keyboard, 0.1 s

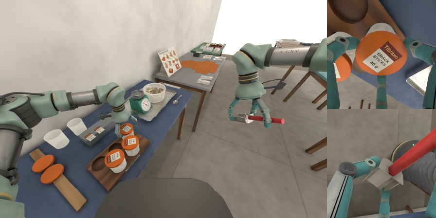R 371 322 333, 31 88 -36, -83 7 -55, 89, tips 0 -11 147, 68 41 144, -54 42 145. L -217 488 403, -1 100 0, -73 -1 69, 78, tips 0 47 146, 41 -23 146, -41 -23 147. Base. Head 0 40. Camera 1370, 0 65 76, 100 0 0

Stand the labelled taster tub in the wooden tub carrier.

R> x14 L> f1 x7 thumb 0 8 1 index 13 -7 3 middle -13 -7 3
